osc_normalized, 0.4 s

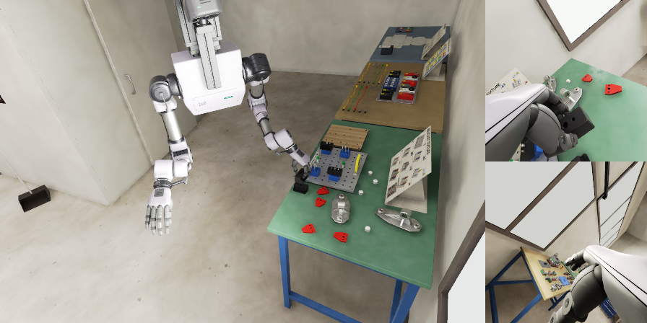R 535 -313 405, 51 -19 -84, 85 -7 53, 96, tips 15 -12 123, 26 105 124, 5 106 125, -16 106 122, -40 102 103. L 213 348 170, 0 0 -100, -79 -61 0, 26, tips 15 -25 124, 22 -66 126, 5 -66 125, -12 -43 55, -28 -40 51. Base. Camera 1275 -125 1152, -79 13 -60, 26 96 -13

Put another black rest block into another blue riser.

[0.000, 0.000, 0.000, 0.000, 0.000, 0.000, -1.00, 0.000, 0.000, 0.000, 0.000, 0.000, 0.000, 0.000, 0.000, 0.000, 0.000, 0.000, 0.000, 0.000, 0.000, 0.000, -0.169, 0.181, 0.002, 0.002, -0.004, 0.454, 0.77, 0.000, 0.000, 0.000, 0.000, 0.000, 0.000, 0.000, 0.000, 0.000, 0.000, 0.000, 0.000, 0.000, 0.000, 0.000, 0.000, 0.000, 0.000]
